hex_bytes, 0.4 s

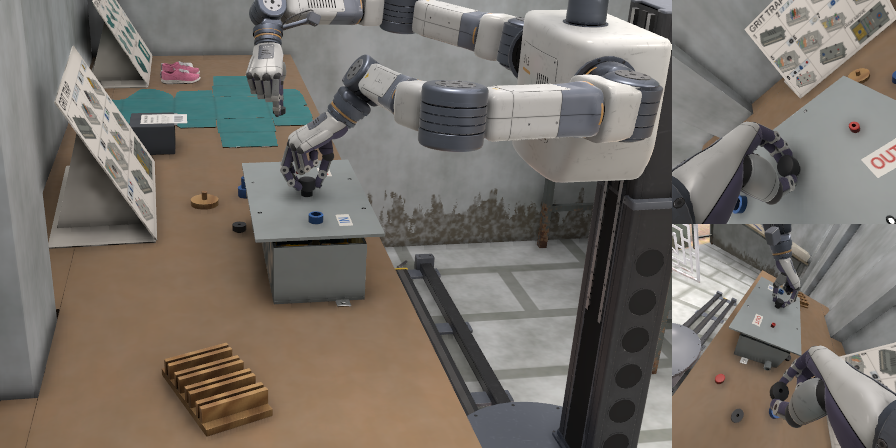R -111 553 1876, 12 99 -1, -9 0 -100, 11, tips 15 28 125, 15 64 126, 7 45 63, -10 42 56, -22 42 51. L -37 597 1552, -1 100 1, 99 1 14, 23, tips 15 -29 124, 24 -67 125, 5 -66 125, -10 -43 56, -22 -41 51. Base. Camera 752, 1 40 92, 100 -3 0

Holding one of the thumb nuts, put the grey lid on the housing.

800800800800800800FFF8008008008008008008008008008008008008008008008017F5876800800800EA0800800800800800800800800800800800800800800800800800800
